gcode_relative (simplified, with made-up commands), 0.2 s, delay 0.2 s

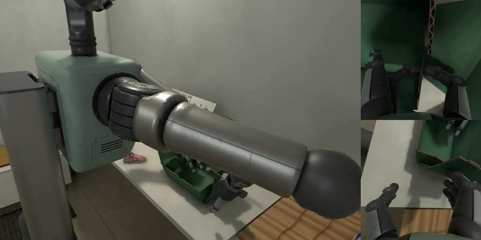R 419 -195 107, 25 52 -81, 86 27 44, 99, tips 0 -59 145, 23 58 147, 0 58 147, -23 58 147. L 532 127 34, 5 -15 -99, 0 99 -15, 0, tips 0 12 128, 23 -87 141, 0 -4 130, -23 -90 139. Base. Camera -161 -653 702, 59 71 -38, 78 -63 2

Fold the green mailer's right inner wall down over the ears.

T1 G91 G1 X1.9 Y24.6 Z-4.1 A3.9 B-4.9 C-0.3 S100.0
